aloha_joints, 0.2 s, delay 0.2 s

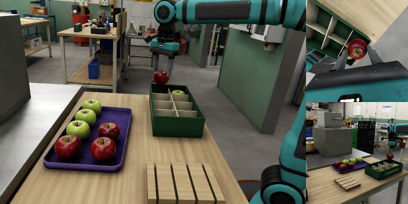R joints 24 -7 102 0 84 106, 544 -218 1000, 0 0 -100, 76 -65 0, 59. Camera 591 675 1238, -2 -92 -39, -100 -1 8
[0.424, -0.113, 1.786, -0.001, 1.465, 1.849, 0.54]

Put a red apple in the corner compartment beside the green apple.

[0.425, -0.109, 1.830, -0.001, 1.417, 1.858, 0.52]
